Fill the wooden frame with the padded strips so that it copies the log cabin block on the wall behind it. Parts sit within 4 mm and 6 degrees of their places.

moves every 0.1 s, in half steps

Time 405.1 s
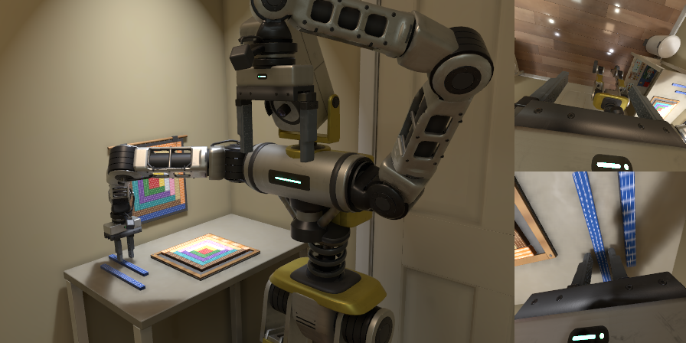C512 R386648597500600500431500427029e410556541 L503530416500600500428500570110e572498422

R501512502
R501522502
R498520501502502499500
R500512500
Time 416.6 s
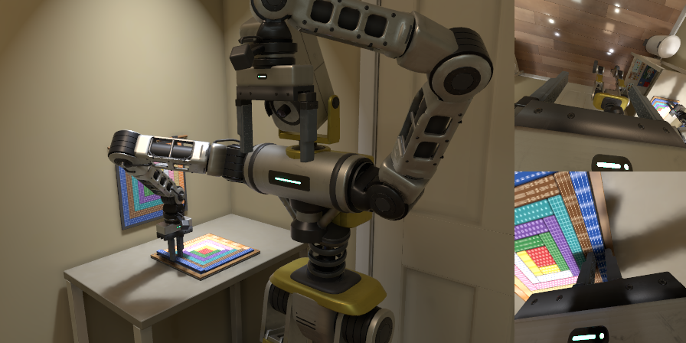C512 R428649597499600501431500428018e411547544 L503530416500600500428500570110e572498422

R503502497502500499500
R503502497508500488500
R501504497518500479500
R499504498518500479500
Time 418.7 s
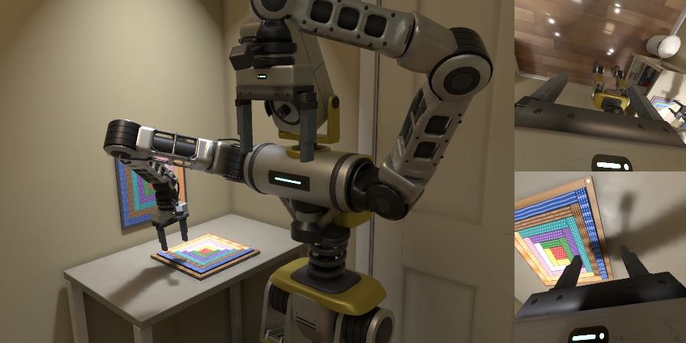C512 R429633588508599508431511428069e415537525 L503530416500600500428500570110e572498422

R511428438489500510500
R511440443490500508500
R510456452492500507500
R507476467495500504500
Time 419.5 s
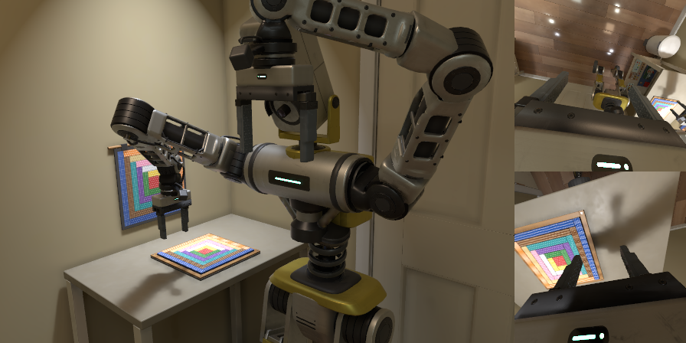C512 R432619573500600500431500428069e425524514 L503530416500600500428500570110e572498422

hold
hold
hold
hold
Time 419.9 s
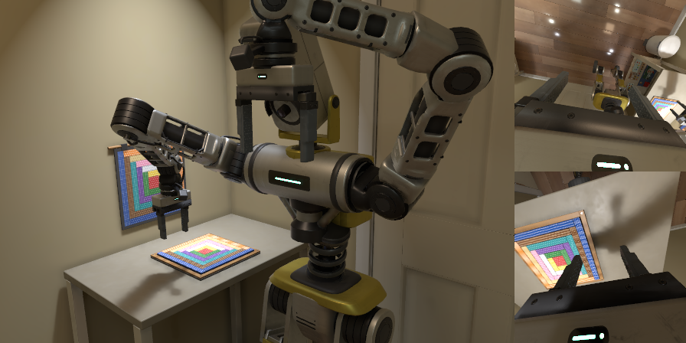C512 R432619574500600500431500428069e425524514 L503530416500600500428500570110e572498422

hold
hold
hold
hold
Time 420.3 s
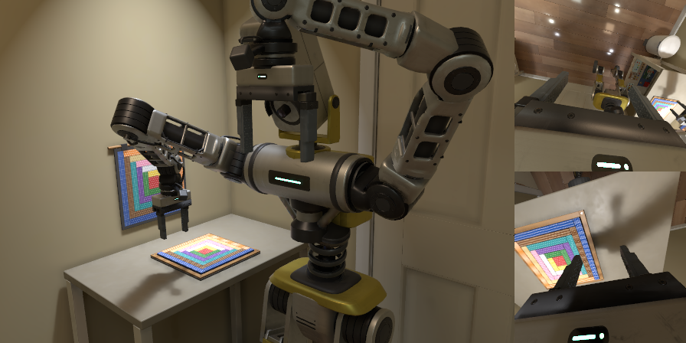C512 R432619574500600500431500428069e425524514 L503530416500600500428500570110e572498422

done
